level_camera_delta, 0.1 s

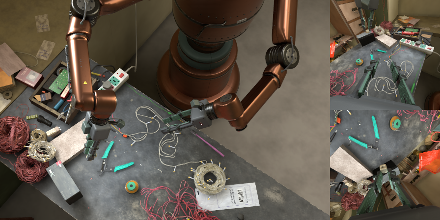R -241 1497 498, -28 88 -38, 42 -24 -87, 20. L 50 1506 617, -83 55 -6, 15 32 93, 42. Camera 1686, 2 91 41, 100 -3 0

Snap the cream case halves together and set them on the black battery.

R441504450497487536480 L500500500500500500500
